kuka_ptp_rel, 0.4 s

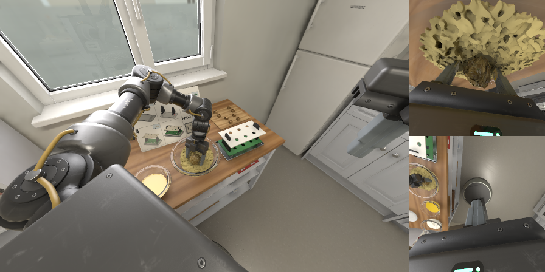R joints 161 10 -122 112 -43 58 -163, 377 -83 470, 0 0 -100, 0 -100 0, 0. L joints 92 39 -122 97 -69 17 -28, 430 324 35, -35 -4 -93, 10 -100 0, 78. Torso joints 725. Base. Head 34 46. Camera 117 46 643, 58 39 -72, 57 -83 0

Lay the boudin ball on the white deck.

R: PTP_REL {A1 -0.03, A2 -0.01, A3 -0.04, A4 -0.03, A5 -0.01, A6 -0.01, A7 -0.05}
R: GRIP(0.4)
L: PTP_REL {A1 0.45, A2 0.84, A3 0.34, A4 1.97, A5 0.34, A6 -2.07, A7 1.31}
